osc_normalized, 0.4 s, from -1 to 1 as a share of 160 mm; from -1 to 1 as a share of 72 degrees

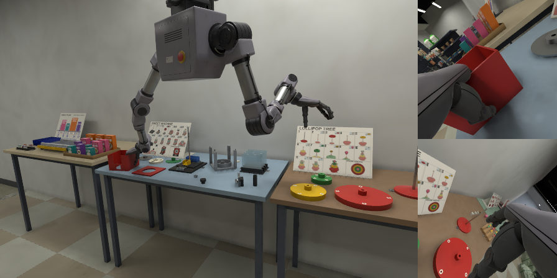R 480 -353 353, 5 -39 -92, 70 -64 30, 96, tips 15 -12 123, 26 105 124, 5 106 125, -16 106 122, -40 102 103. L 22 731 38, -7 16 -98, 37 -91 -18, 8, tips 15 -35 124, 21 -56 126, 5 -58 125, -12 -58 122, -30 -57 110. Base. Camera -711 -884 524, 66 73 -20, 74 -68 -4

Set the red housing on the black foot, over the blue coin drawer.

[0.000, 0.000, 0.000, 0.000, 0.000, 0.000, -1.00, 0.000, 0.000, 0.000, 0.000, 0.000, 0.000, 0.000, 0.000, 0.000, 0.000, 0.000, 0.000, 0.000, 0.000, 0.000, -0.001, 0.002, 0.017, 0.000, 0.000, 0.000, 1.00, 0.000, -0.039, -0.005, 0.001, 0.017, -0.007, 0.000, 0.029, 0.001, 0.007, 0.042, 0.001, 0.007, 0.021, 0.000, 0.000, 0.000, 0.000]
